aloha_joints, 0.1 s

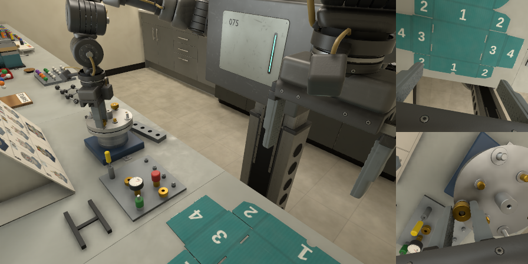R joints 111 32 -115 113 -71 11 29, 490 -236 139, 0 0 -100, -66 -75 0, 24. L joints -26 139 40 121 -67 37 157, 424 345 323, 0 0 -100, 0 -100 0, 110. Torso joints 752. Base. Camera 697 438 517, -56 -63 -53, -76 65 3
[-0.456, 2.429, 0.703, 2.105, -1.172, 0.652, 2.737, 1.00, 1.930, 0.566, -2.010, 1.970, -1.232, 0.184, 0.515, 0.22, 0.752, 0.000, 0.000, 0.000]

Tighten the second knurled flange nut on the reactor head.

[-0.459, 2.428, 0.703, 2.107, -1.170, 0.649, 2.739, 1.00, 1.926, 0.565, -2.009, 1.969, -1.233, 0.180, 1.081, 0.00, 0.754, 0.000, 0.000, 0.000]
